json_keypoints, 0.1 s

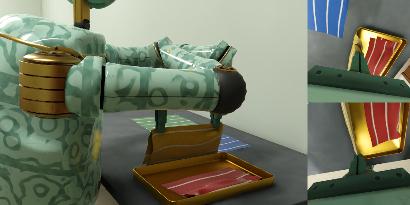R 322 88 146, -1 3 -100, 42 -91 -3, 2. L 499 169 140, -2 4 -100, 43 -90 -4, 2. Base. Camera 241 -807 400, 7 98 -20, 100 -6 3
{"right": {"points": [323.4, 84.9, 265.8, 317.2, 98.2, 146.2, 326.4, 78.2, 145.6]}, "left": {"points": [502.1, 165.0, 259.9, 504.0, 159.4, 139.5, 494.5, 179.2, 140.5]}, "base": [0.0, 0.0, 0.000]}

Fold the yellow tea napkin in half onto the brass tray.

{"right": {"points": [332.7, 65.4, 257.3, 324.7, 81.3, 138.0, 334.6, 60.1, 136.8]}, "left": {"points": [509.6, 146.4, 251.1, 511.9, 142.3, 130.7, 501.9, 163.5, 132.0]}, "base": [-0.1, 0.0, 0.000]}
